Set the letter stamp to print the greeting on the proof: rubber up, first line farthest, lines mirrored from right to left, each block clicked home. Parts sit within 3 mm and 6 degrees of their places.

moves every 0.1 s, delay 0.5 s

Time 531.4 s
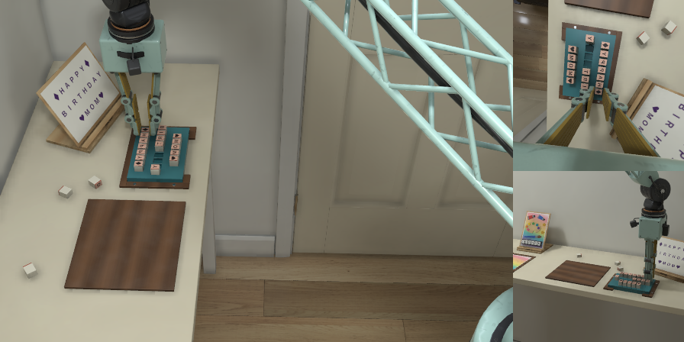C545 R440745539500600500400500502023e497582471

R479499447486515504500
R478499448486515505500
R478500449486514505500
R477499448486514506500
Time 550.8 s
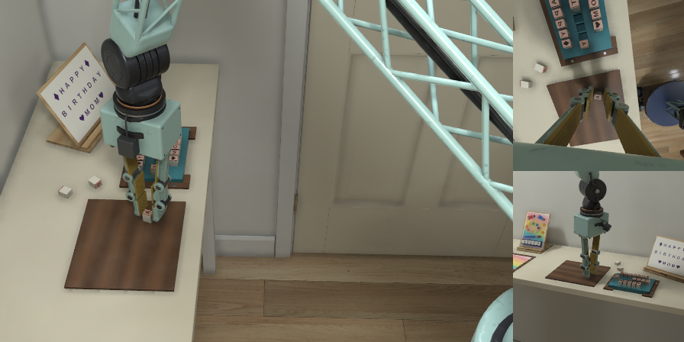C545 R449748479499600498593501464027e490558447

hold
hold
R499500500500499499500
hold
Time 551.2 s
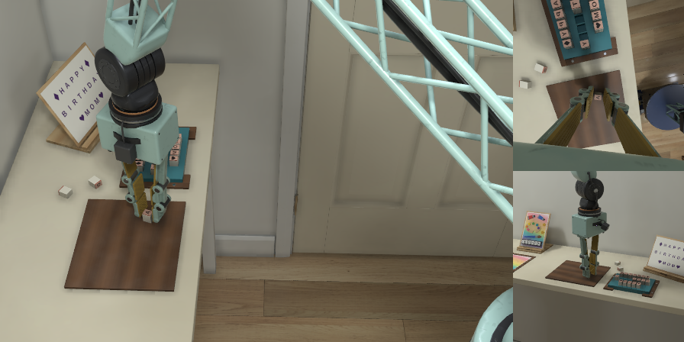C545 R449749479499600499593500464027e489558446

R500500499501499500500
hold
R500499500500499500500
R499500501
R500500500500500500482
R500500500
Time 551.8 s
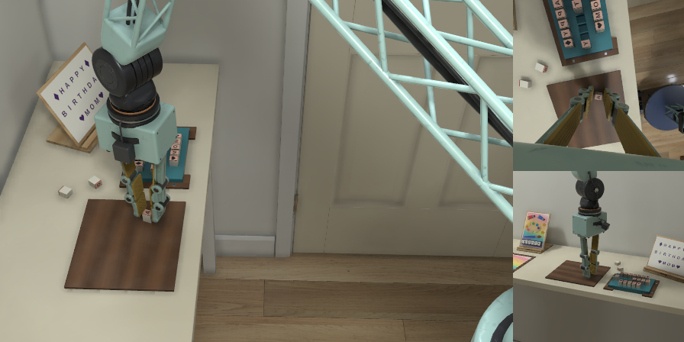C545 R448749479500600499594499465027e488558446

R500500500
hold
R500499500
R500494500
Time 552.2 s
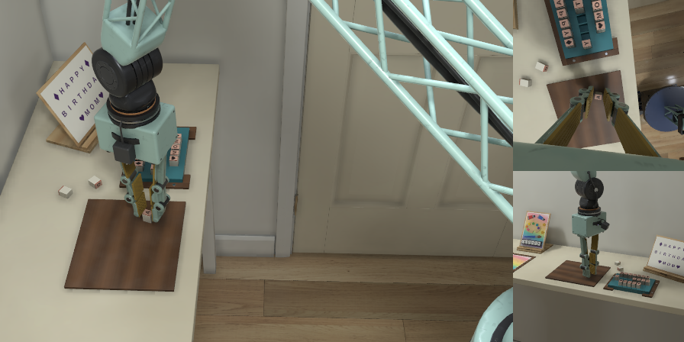C545 R449749479500600500594500466027e488558446

R500488501
R500481507500498500500
R500479515499496500500
R500485529499492499500
